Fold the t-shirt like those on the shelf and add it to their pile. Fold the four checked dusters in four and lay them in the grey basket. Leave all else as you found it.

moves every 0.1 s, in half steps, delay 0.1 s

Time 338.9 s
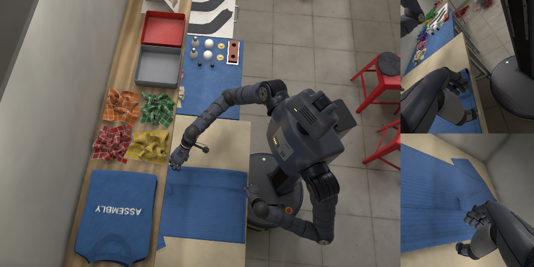C567 R481925379500600499441499419046t515516625i521577625m504577625r487577622l472579609e541892462 L575928340500600500512500401042t515481624i521424625m504424625r488424622l472422609e646897292

B500500572
B500500572
B500500568
B500500562
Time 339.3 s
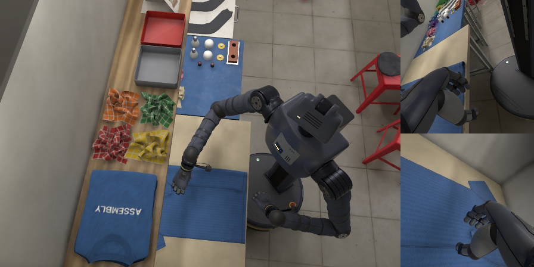C567 R486925349500600500460500408046t515516625i521577625m504577625r487577622l472579609e527892443 L586928331500600500533500406042t515481624i521424625m504424625r488424622l472422609e667897300

B500500552
B500500541
R499500502 B500500527
L499500502 B500500513
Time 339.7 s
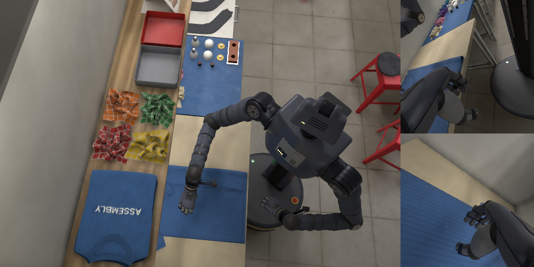C567 R495925328500600500476500403046t515516625i521577625m504577625r487577622l472579609e519892427 L596928327500600500548500412042t515481624i521424625m504424625r488424622l472422609e681897309

R499500504 L497500501 B505500503
B516500499
B530500499
B543500500
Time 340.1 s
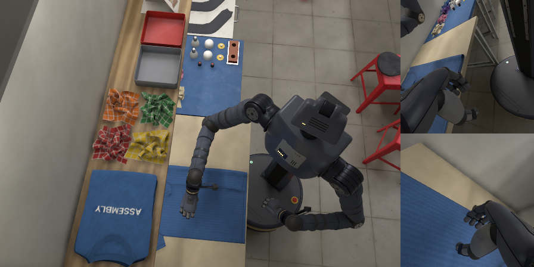C567 R495924324500600499478499402046t515516625i521577625m504577625r487577622l472579609e516892423 L596928325499600499550500413042t515481624i521424625m504424625r488424622l472422609e680897309

B552500500
B557500500
B559500500
B557500500
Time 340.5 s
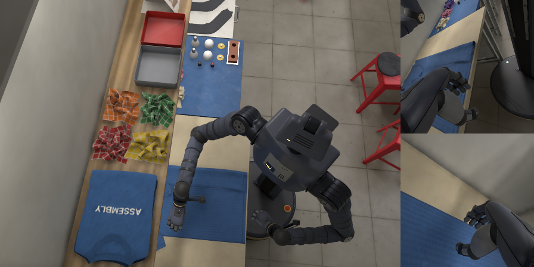C567 R479925308500600500478500403046t515516625i521577625m504577625r487577622l472579609e501892408 L580928308500600500550500413042t515481624i521424625m504424625r488424622l472422609e665897293

B551500500
B541500501
B530500501
B516500500
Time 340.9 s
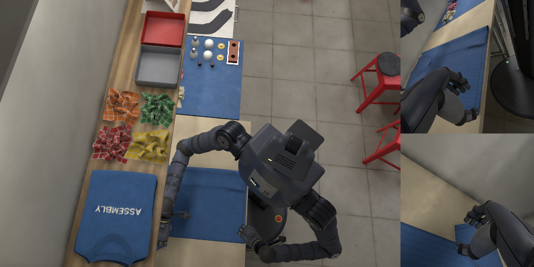C567 R463926291500600500478500402046t515516625i521577625m504577625r487577622l472579609e485892391 L564928292500600500550500413042t515481624i521424625m504424625r488424622l472422609e650897277

hold
hold
hold
hold
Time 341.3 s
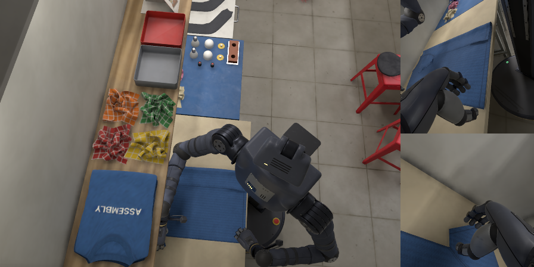C567 R461925289500600500478500402046t515516625i521577625m504577625r487577622l472579609e483892388 L562928289500600500550500413042t515481624i521424625m504424625r488424622l472422609e647897274

hold
hold
hold
hold
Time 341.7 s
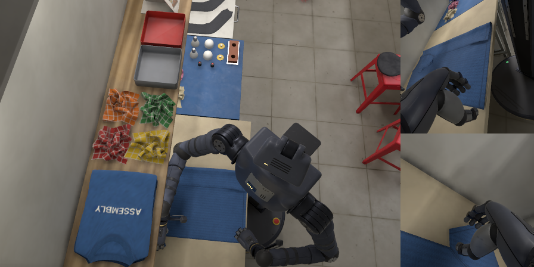C567 R461925288500600500478500402046t515516625i521577625m504577625r487577622l472579609e483892388 L562928289500600500550500413042t515481624i521424625m504424625r488424622l472422609e647897274

R492504497500498500500t500503500r500496500l500496500 L499504502500506500500t500499500r500504500l500504500
R485510495500494500500t500510499i500496500m500498500 L497508503502512501500t500489499i500505500m500502500
R481514494500492500500t500503500i500499500m500499500 L494510504502514501500t500497500i500503500m500503500l500503500
R478516490500490500500t501510498i500495499m500496499 L494512506502518501500t500491499i500504500m500502500
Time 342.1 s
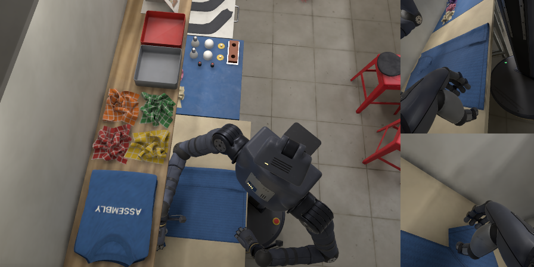C567 R459926288500600500480500402043t515519624i521576625m504577625r487575622l472577609e482892388 L562929290500600500546500411040t515479624i521425625m504425625r488427622l472425609e646897273

R476516490498488499500t500498500i500498500m500497500 L494514506502520501500t501481495i500510498m500506499
R474518489498488499500t500505499i500497500m500499500 L493514508502522501500t500499500i500501500m500500501
R472520490499488502500t499496501i500500501m500499501 L493516508502524501500t500508501m500501500
R472520490499486502500m500499500 L493518508502524501500m500499501
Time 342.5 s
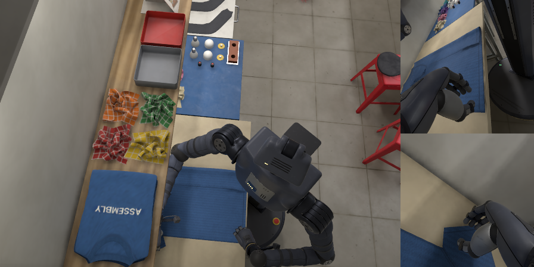C567 R454930286500600499488499401035t515524624i521572625m504574625r487573622l472576609e480890385 L560932291499600502532502405018t516464622i521434624m504429625r488428622l472426609e642898271

R470520490500486500500 L493516508502522501500
R472520488498488499500t500498500 L494516506502522501500i500499500
R474520489498488499500 L496518507502522501500
R475520492499490502500 L496516507503520499500
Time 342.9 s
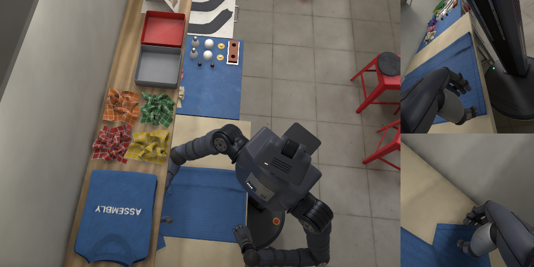C567 R448935284500600499498499400037t515521624i521573626m504573625r487573622l472576609e477889381 L559936293499600503515503401035t515478624i521429625m504428625r488428622l472426609e636899269

R477520492499492502500 L494516504503516499500
R482518492500492500500 L496516505502514501500
R487516495500494500500 L499514504502510501500
R491514497 L499512502500506500500
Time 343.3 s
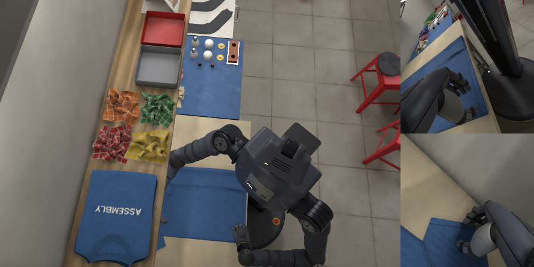C567 R443939282500600498506498400037t515521624i521573626m504573625r487573622l472576609e476887376 L558939295500600505501505400035t515478624i521429625m504428626r488428622l472426609e632900268

R492514497 L499512502500502500500
R495514496 L499512502
R497512497 L500514500
R498512499 L500514500e501504509
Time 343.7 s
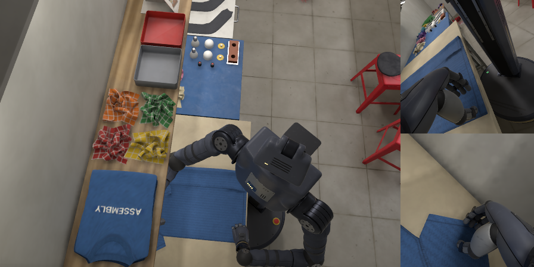C567 R441942281500600498507498400037t515521624i521573626m504573625r487573622l472576609e476887373 L558942295500600505499505400035t515478624i521429625m504428626r488428622l472426609e631900268

R498512499500498500500 L500512500
R498510499 L500510500
R498508499 L500508500
R498506499 L500506500
